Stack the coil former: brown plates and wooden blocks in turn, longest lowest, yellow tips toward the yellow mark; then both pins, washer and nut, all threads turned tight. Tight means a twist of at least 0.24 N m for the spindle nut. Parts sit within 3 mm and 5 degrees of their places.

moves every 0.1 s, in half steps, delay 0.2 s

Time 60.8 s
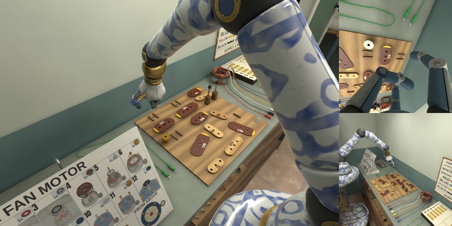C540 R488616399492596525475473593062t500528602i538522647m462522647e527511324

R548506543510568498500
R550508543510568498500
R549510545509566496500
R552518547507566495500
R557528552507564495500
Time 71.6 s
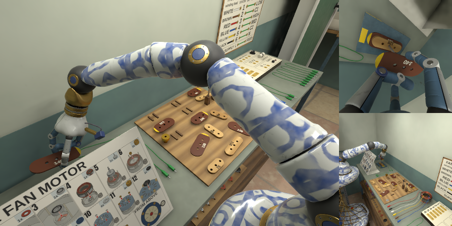C540 R422621341466588466437452439051t500528602i533515649m467516648e520544344

hold
hold
hold
hold
hold
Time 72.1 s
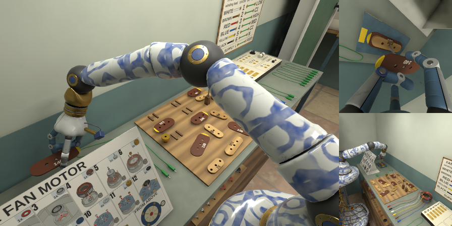C540 R421621341466588466437452439051t500528602i533515649m467516648e519544344

hold
hold
R500502500
R500506500
R500508500
R500510500
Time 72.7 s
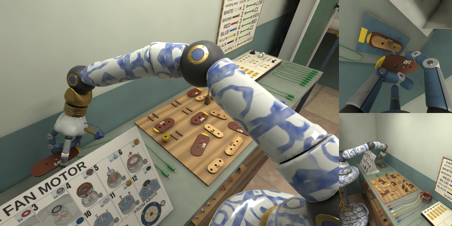C540 R421621341466588466437452439051t500528602i533515649m467516648e519545344

R500510500
R500508500
R500504500
R501502498
R501502498
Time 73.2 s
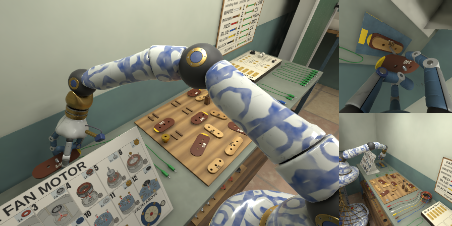C540 R421624341466588466437452439051t500528602i533515649m467516648e519546344

R500502500
R500504500
hold
R500502500
R500502500
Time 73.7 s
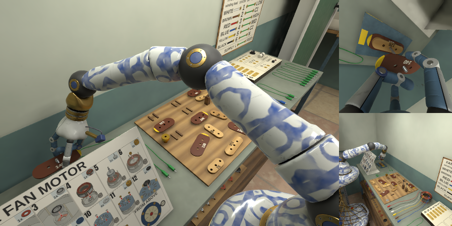C540 R421625341466588466437452439051t500528602i532515649m467516648e519546344

hold
hold
hold
hold
R500518500
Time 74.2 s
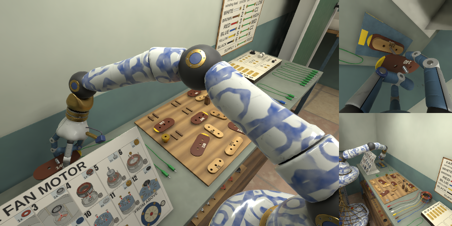C540 R421625341466588466437452439051t500528602i533515649m467516648e519547344

R500538500
R500556500
R500566500e498544508
R501566498e492546507
R502556501
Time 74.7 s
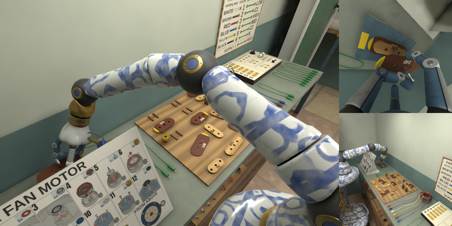C540 R421636341466588466437452439051t500528602i533514649m467516648e517554345

R500540500500502500500
R500526500
R502512501
hold
R500500500
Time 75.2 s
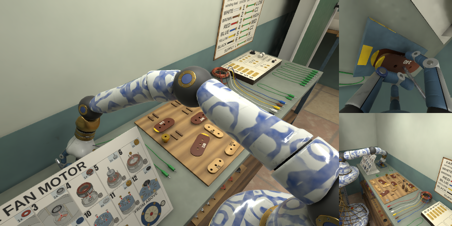C540 R421646341466588465436452440050t500528602i532514649m467516648e516560346

hold
Ri506503500m494504500
Ri510506500m489506500
Ri512507500m488507500
Ri507505499m493504499
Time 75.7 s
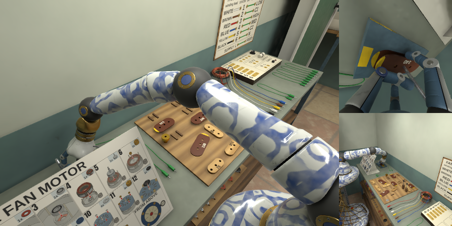C540 R421647341466588466436452440057t500528602i536516649m463518648e516560346

Ri499502499m502501499
Ri495501499m505499499
Ri495500499m505499499
Ri497500499m503500499
hold
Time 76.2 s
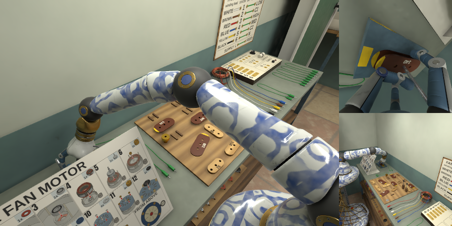C540 R421646341466588466436452440062t500528602i539521648m461521647e516560346

hold
R502478501t500474531i490495500m510495500
R504452502t500442542i495498499m505497500
R511428505t500439536i502501499m499501500
R522412514t500457516m495503500
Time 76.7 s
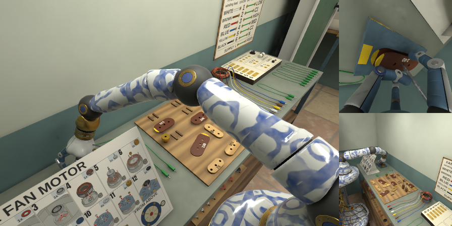C540 R421642341466588466436452440037t500505631i532518647m468519647e517557346

R542410528t500478504i505503500
R561418543
R578436554501504498500
R590456562502510496500t500497500
R595474565503520495500
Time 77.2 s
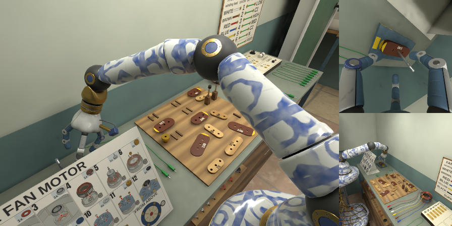C540 R434620350466588467435452441068t500459647i537522646m463521647e531540350

R600486565505528491500e579454509
R600494563505534489500e573450497
R602498559506540488500e564446485
R606500552506542485500e555444476
R607500546504542484500
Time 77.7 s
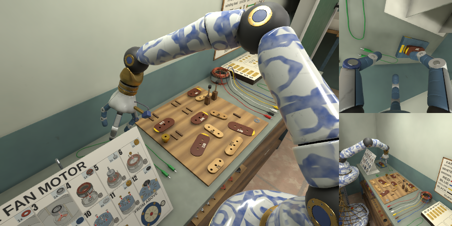C540 R461616368465592482418460460070t500457647i537522646m463521647e552525350

R610500541504542484500
R611500532504542484500
R614500523501542485500
R615500516499544484500
R618500511499542484500
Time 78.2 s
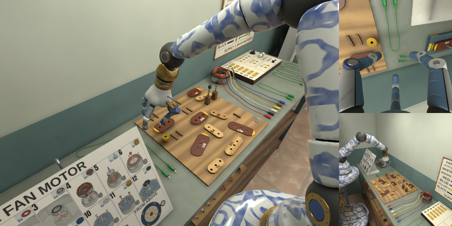C540 R495617379475597498403475500070t500457647i537522646m463521647e564511341

R616500506497542483500
R616500497496542482500
R616500492495542484500
R617502491495542484500
R617506491494542486500
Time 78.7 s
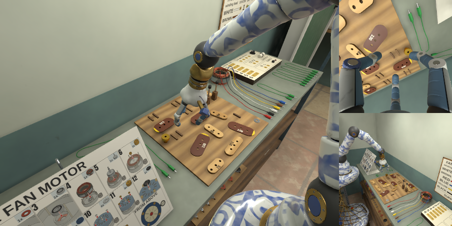C540 R525617380488599503407487535070t500457647i537522646m463521647e571501329

R615514491493538487500e525492486
R613524490492532489500e530500498
R608542490496522491500
R597558491496512494500
R571570494497506496500
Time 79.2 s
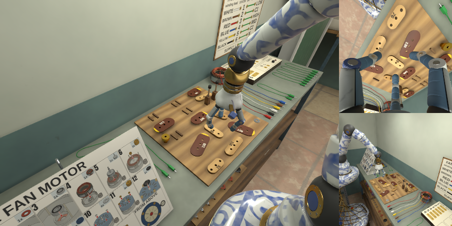C540 R556622377498600501423498564070t500457647i537522646m463521647e578499326

R542576497
R517566497
R505546498
R501522498
R500506500
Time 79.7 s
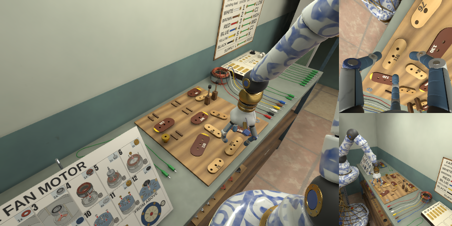C540 R567640376500600499424500566070t500457647i537522646m463521647e581508336

hold
hold
R501514507t500503500i498499500m502498500
R503530513t500505500i496498500m504498500
R503534513m504498500
R503530508i496498499m504498499
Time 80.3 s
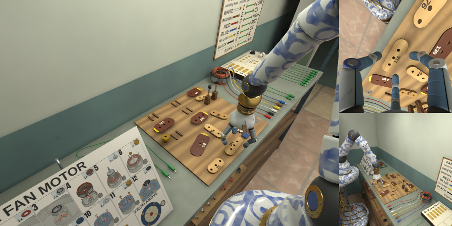C540 R567643377500600499424500566068t500458647i537521646m464521647e581511340

R501526503t500505499i493496499m507496499
R502518501t500501500i499499500m501500500
R500510500m499501501
hold
Rm497502501
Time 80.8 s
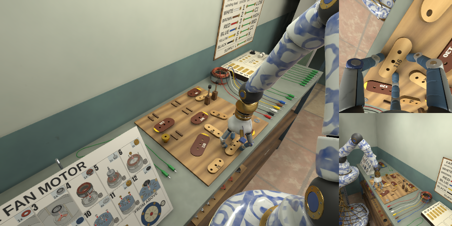C540 R568650379500600499424500566055t500464646i531518646m470518646e580515343

Rt500498501m496502501
Rt500502501i498499501m501499501
R500500500t500505500i496498500m503498500
Ri496498500m504498500
Rt500506500i496497500m504497500
Rt500501500i496497500m504498500
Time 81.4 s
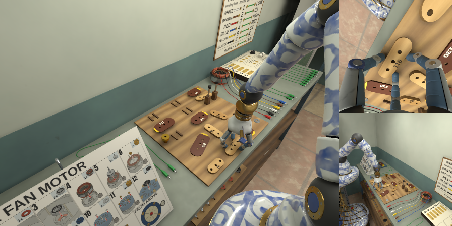C540 R568650379500600499424500566051t500466647i530517646m471517646e580515343

Ri496497500m499500500
Ri495497500
Rt500503499i499499499m501499499
Rt500507498i495497498m507496498
Rt500508498i494496498m508495498
Rt500507498m506496498
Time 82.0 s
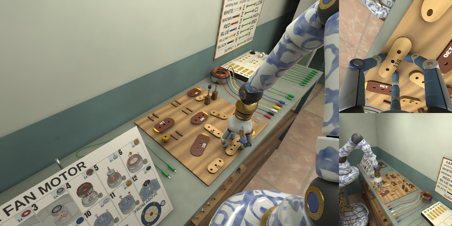C540 R568650379500600499424500566048t500467647i526516647m472517646e580515343

Ri497495499m502496500
hold
Ri499495499
hold
hold
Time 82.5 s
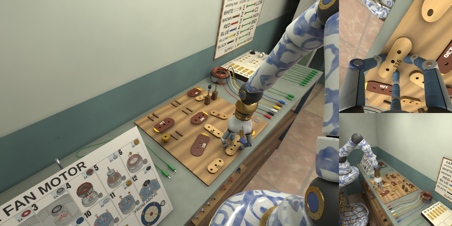C540 R568650379500600499424500566043t500467647i524515646m476515646e580515343

R500486500t500510497i495492497m504493497
R500468500t500512496i493491496m506491496
R497444501t500513496i493491496
R492426498t500512496i495491497
R477408497500500500500i497491498m503492498
R460400500i493494497m507494497
